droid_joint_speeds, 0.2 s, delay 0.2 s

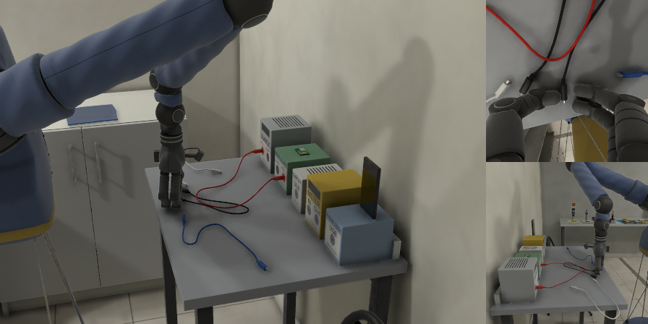R joints 117 16 -123 135 -54 3 -44, 490 -19 5, -1 0 -100, -42 -91 0, 18, tips 0 -21 159, 15 19 160, -15 19 160. Torso joints 574. Camera 181 -1455 778, 31 86 -41, 94 -34 0

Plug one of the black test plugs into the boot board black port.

[0.02, 0.08, -0.08, -0.12, 0.07, 0.15, -0.19, 0.88, 0.000, 0.000, 0.000, 0.000, 0.000, 0.000, 0.000, 0.000, 0.000, 0.003]
